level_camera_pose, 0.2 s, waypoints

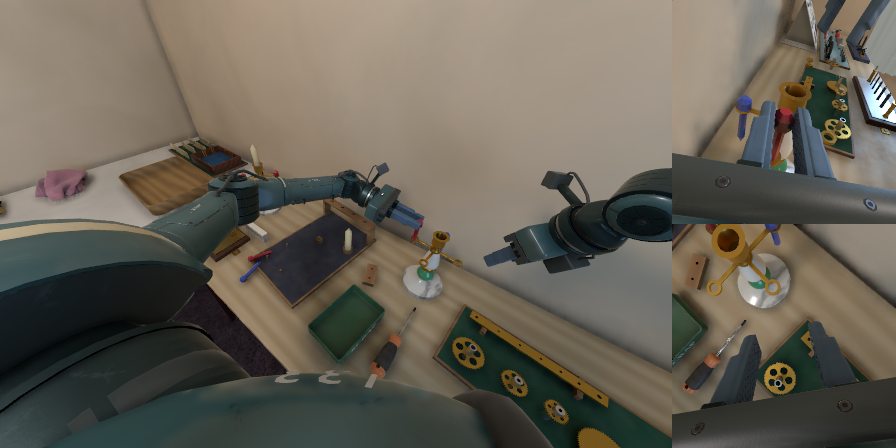R 317 335 278, -9 91 41, 98 0 22, 44. L 202 377 429, 83 18 -52, -53 0 -85, 17. Base. Head 32 42. Camera 576, 0 67 74, 100 0 0
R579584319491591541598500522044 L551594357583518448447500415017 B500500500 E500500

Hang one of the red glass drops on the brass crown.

R579584319491590542598500521044 L550600357583518447446500416000 B500501500 E498500
